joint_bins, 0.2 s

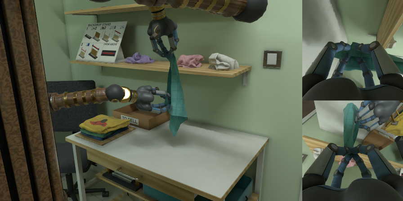R joints 34 80 -83 122 62 -97 17, 653 -44 488, 40 3 -92, 37 91 20, 4, tips 0 -13 174, 10 -2 172, -2 11 172, -11 0 173. L joints 77 27 -124 113 -27 -37 -83, 666 -19 248, 87 -39 -31, 49 55 68, 27, tips 0 23 179, 23 0 178, 0 -23 178, -23 0 178. Torso joints 522. Base. Camera -357 -725 617, 76 59 -28, 61 -79 -4

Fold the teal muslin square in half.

128 128 128 128 128 128 128 0 128 128 128 128 128 128 128 128 128 128 128 128 128 128 128 128 128 128 128 17 128 123 124 120 128 123 128 137 123 136 128 123 128 128 128 128
